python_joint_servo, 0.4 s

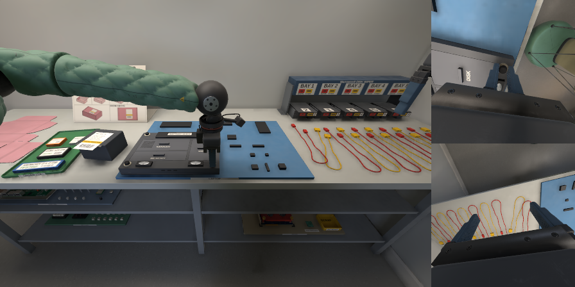R joints 6 110 16 119 -62 98 -147, 524 -511 1104, 0 0 -100, 0 100 0, 110. L joints 111 33 -102 125 -75 80 -1, 567 8 908, 0 -1 -100, -100 0 0, 19. Torso joints 479. Head 0 33. Camera 148 -3 1257, 83 0 -56, 0 -100 0
right.servo_j([0.105, 1.925, 0.275, 2.076, -1.076, 1.711, -2.572])
right.gripper.move(0.110)
left.servo_j([1.945, 0.573, -1.772, 2.179, -1.313, 1.392, -0.015])
left.gripper.move(0.019)
torso.move(0.479)
head.move(0.001, 0.584)

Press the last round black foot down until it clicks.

left.servo_j([1.955, 0.575, -1.759, 2.175, -1.295, 1.404, -0.020])
